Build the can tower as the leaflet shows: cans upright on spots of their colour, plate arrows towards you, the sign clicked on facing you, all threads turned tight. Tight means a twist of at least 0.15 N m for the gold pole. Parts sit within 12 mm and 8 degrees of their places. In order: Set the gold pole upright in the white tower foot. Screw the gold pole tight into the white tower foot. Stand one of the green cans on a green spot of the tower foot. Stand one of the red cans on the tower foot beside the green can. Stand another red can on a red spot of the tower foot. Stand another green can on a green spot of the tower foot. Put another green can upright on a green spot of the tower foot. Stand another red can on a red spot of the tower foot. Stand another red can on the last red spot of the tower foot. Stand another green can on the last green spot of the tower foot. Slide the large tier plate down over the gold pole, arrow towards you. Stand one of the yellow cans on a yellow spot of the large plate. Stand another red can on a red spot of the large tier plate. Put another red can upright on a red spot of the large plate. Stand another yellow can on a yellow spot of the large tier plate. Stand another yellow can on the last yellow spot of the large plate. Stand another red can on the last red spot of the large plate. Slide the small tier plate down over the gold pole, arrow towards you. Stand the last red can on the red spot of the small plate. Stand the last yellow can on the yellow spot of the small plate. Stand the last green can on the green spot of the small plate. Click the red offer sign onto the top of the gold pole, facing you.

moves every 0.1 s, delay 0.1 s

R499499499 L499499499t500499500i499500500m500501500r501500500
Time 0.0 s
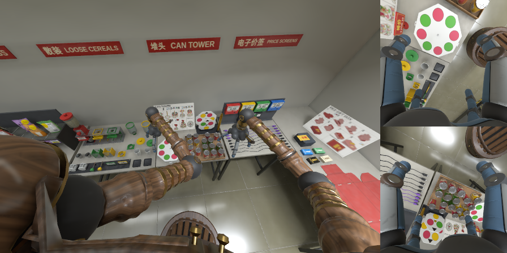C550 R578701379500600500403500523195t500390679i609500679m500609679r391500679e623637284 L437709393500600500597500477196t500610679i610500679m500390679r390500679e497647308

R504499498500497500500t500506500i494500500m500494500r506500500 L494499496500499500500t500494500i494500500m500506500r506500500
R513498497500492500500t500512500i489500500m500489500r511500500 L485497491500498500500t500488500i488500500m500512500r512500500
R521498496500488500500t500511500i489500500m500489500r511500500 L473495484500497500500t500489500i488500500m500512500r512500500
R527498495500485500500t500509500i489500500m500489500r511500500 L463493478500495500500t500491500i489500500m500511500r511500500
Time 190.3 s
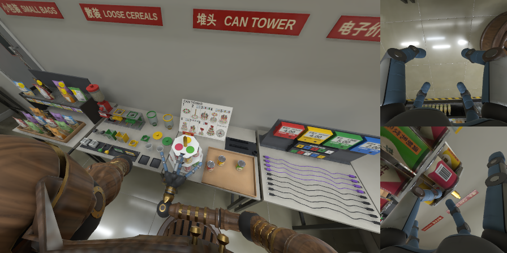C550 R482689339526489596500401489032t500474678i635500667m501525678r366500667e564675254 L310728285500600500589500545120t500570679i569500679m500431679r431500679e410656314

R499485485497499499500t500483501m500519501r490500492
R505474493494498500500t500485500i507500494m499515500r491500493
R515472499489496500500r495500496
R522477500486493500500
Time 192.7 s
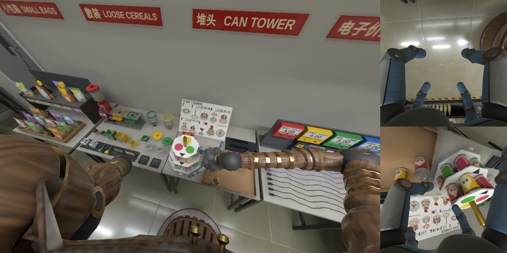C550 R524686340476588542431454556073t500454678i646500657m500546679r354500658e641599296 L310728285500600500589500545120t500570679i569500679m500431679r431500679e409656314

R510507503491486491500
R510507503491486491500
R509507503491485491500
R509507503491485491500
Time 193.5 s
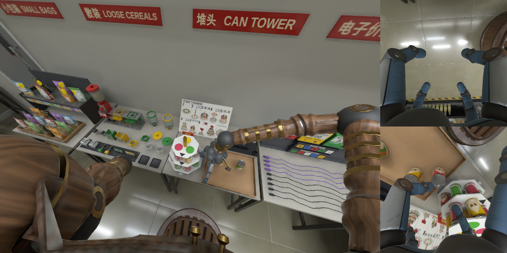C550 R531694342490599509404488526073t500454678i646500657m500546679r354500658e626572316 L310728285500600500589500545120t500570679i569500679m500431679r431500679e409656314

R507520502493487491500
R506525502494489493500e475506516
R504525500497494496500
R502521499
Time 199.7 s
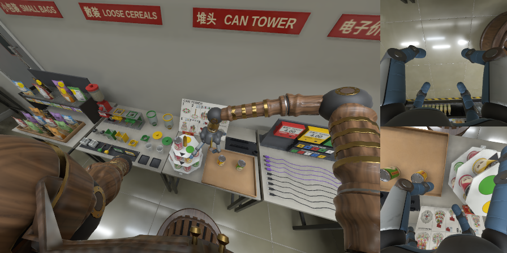C550 R532685358500600500441500581072t500454679i646500658m500546679r354500658e620567320 L310727285500600500589500545120t500570679i569500679m500431679r431500679e409656314

R539535490500503500500
R536534491500503499500
R533531492500503499500e514516488
R525524494500503500500e510511491
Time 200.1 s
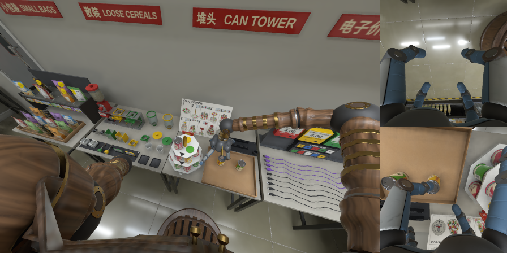C550 R548700354500600500444500583072t500454679i646500657m500546679r354500658e628575313 L310726285500600500589500545120t500570679i569500679m500431679r431500679e409656314

R517516496
R508508497
hold
hold
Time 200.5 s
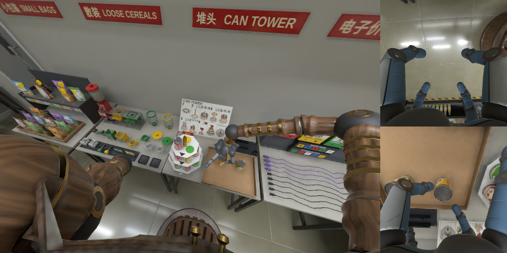C550 R555706353500600499446500584072t500454679i646500657m500546679r354500658e631578311 L310727285500600500589500545120t500570679i569500679m500431679r431500679e409656314

R501499499
R501499499
hold
R501499500
hold
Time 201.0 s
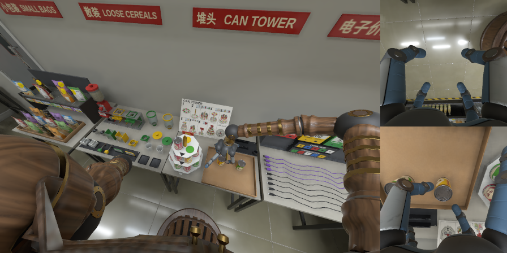C550 R555706353500600500446500584072t500454679i646500657m500546679r354500658e631577311 L310727285500600500589500545120t500570679i569500679m500431679r431500679e409656314

hold
hold
R501506498t500506500m500495500
R500513497t500512500m500489500
R500516497t500513500m500488500
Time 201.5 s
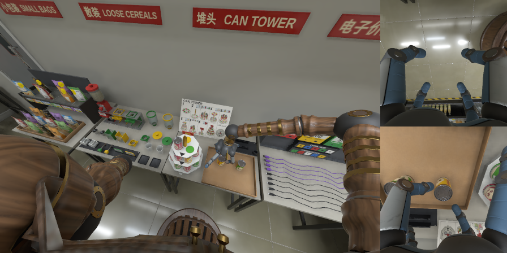C550 R555707353500600500446500584070t500455679i646500657m500545679r354500658e631578311 L310727285500600500589500545120t500570679i569500679m500431679r431500679e409656314

R501514498t500503499m500496499
R501508498t500509496i495500504m500487495r504500503
R500502499501501500500t500515493i493500506m500479490r507500506
Rt500520491i492500506m500472487r508500506
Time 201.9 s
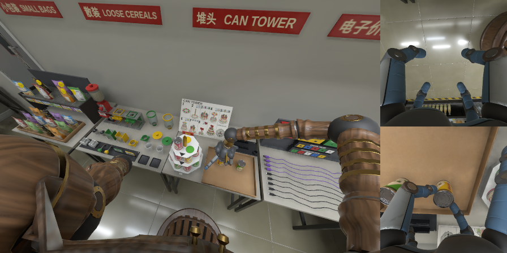C550 R555713353500600499446500584049t500466678i645500658m500535678r355500658e630583311 L310727285500600500589500545120t500570679i569500679m500431679r431500679e409656314

R501499499500500500500i492500506r508500506
Ri492500506m500474487r508500506
R501497499i492500505r508500505
R501489499i492500505r508500505e499492502
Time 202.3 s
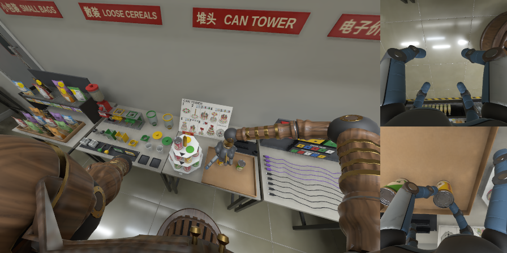C550 R555713353500600500446500584045t500468678i635500666m500533677r365500666e630583311 L310727285500600500589500545120t500570679i569500679m500431679r431500679e409656314

R500478499i492500505r508500505e501483502
R496465501500498500500i492500505r508500505e502475502
R491457503500497500500i491500505r509500505e500473503
R482454508500494500500i491500504r509500504e491473509
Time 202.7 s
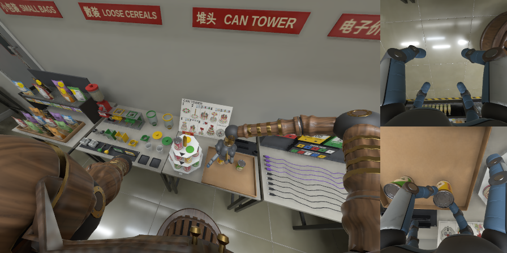C550 R554704353500600500445500584045t500468678i626500672m500533677r374500672e630576312 L310726285500600500589500545120t500570679i569500679m500431679r431500679e409656314

R475456511500492500500i493500504r507500503e485476514
R470458514500490500500e480478515 Le501499501
R469461515499490500500e477481516
R467462515500489500500e475482516
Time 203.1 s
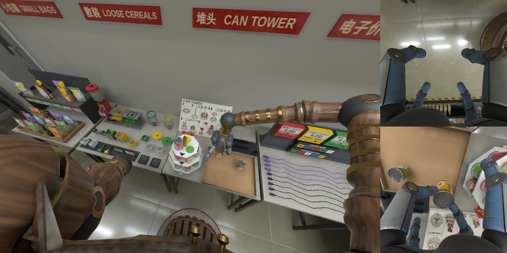C550 R542683359500600500435500576045t500468678i617500677m500533677r383500676e623562318 L310727285500600500589500545120t500570679i569500679m500431679r431500679e409656314

R466463515500489500500e474485516
R463466516500489500500e470488517
R461471516500489501500e468492517
R457478516500488501500e464499518
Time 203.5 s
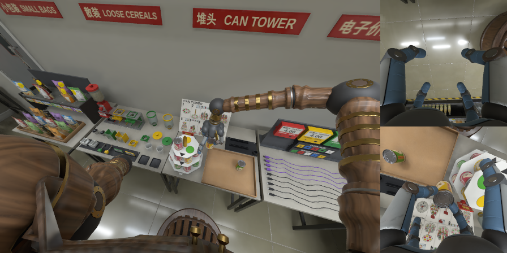C550 R528670365500600500424501565045t500468678i616500677m500533677r384500676e614557323 L310727285500600500589500545120t500570679i569500679m500431679r431500679e409656314

R454484516500488500500e459502519
R452492514501489500500e455507519
R452498512501490500500e454509517
R457503509501491501500e460510513
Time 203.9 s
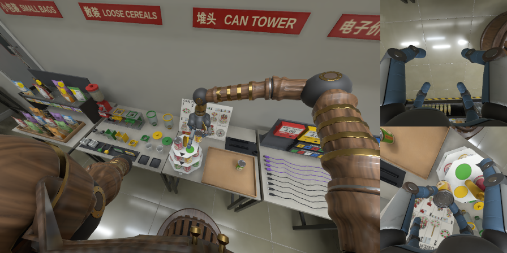C550 R508663373501600499414501551045t500468678i616500677m500533677r384500676e597557331 L310727285500600500589500545120t500570679i569500679m500431679r431500679e409656314

R466506505501493501500
R480510502
R492511500501499500500
R500507499
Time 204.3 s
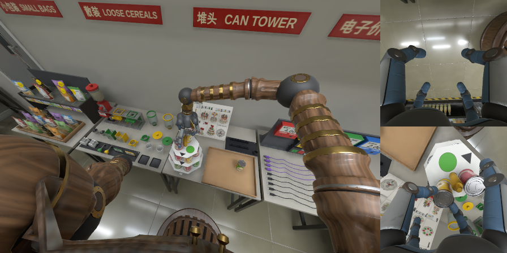C550 R493666376500600499409501542045t500468678i616500677m500533677r384500676e584561335 L310727284500600500589500545120t500570679i569500679m500431679r431500679e410656314

hold
R501501499500500501500
hold
hold
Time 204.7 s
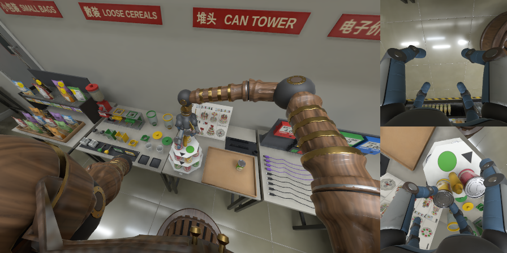C550 R492668376500600500409500541045t500468678i616500677m500532677r384500676e583563336 L310726285500600500589500545120t500570679i569500679m500431679r431500679e410656314

hold
Rt500516493m500477489
R501501498t500507497m500489496
Rt500499500m500500501
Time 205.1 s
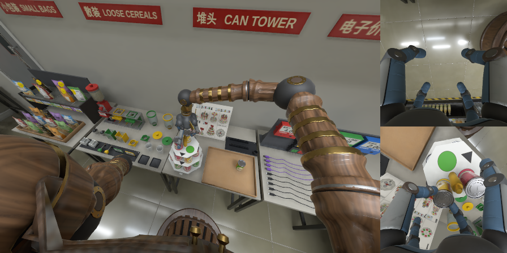C550 R492668376500600500409500541045t500468678i616500677m500533677r384500676e583563336 L310726285500600500589500545120t500570679i569500679m500431679r431500679e410656314

R501500498m500501500
R502492498t500499500m500502500
R504484497t500498499m500502499
R514479494500498500500t500496499m500503499e510484497
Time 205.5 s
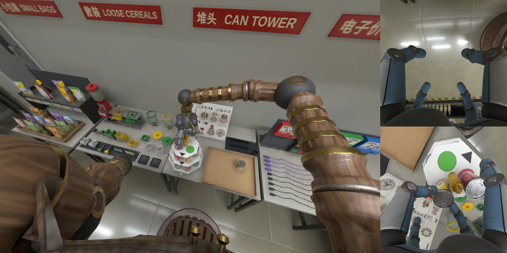C550 R493665376500600500409500541050t500466678i616500677m500535678r384500676e584561335 L310727284500600500589500545120t500570679i569500679m500431679r431500679e410656314

R526480490500495500500t500490500i515500492m500510500r486500493
R539487487500493500500t500491501i521500487m500510501r483500491
R548496484500492500500t500493501i521500487r483500490e541495486
R550505483500491500500t500497501i514500490r484500489e541497484
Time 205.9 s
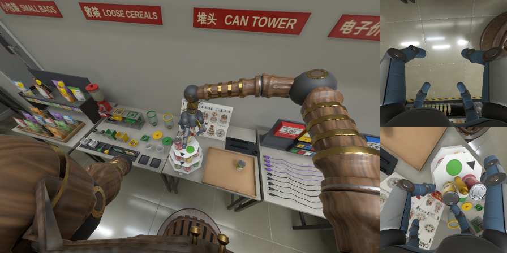C550 R505659372500600500406500534068t500456678i631500669m500544678r370500670e599555330 L310727284500600500589500545120t500570679i569500679m500431679r431500679e410656314

R548513483499490500500i510500492r487500490e537501484
R546520484499490500500i506500495m500501501r491500492e535508484
R544523484500491500500r495500496e532511484
R544525484500491500500i505500496e530510483
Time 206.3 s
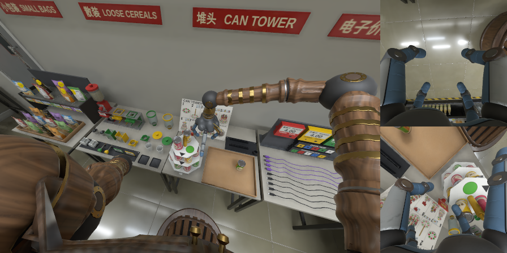C550 R526666365500600500402500519072t500454679i642500661m500546679r357500659e616557322 L310727285500600500589500545120t500570679i569500679m500431679r431500679e409656314

R544526484500490500500i503500497e529509482
R544526485500490500500
R543526484499490500500
R543526484500491499500e526511480
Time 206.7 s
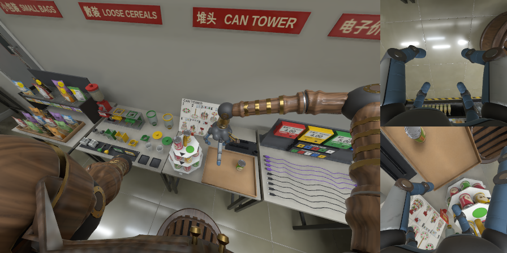C550 R545677359499600500400499504072t500454679i645500658m500546679r354500658e629561313 L310726285500600500589500545120t500570679i569500679m500431679r431500679e409655314

R543527485500491499500e524510480
R543527485500490500500e522508480
R543528485500490500500
R543527484500491500500
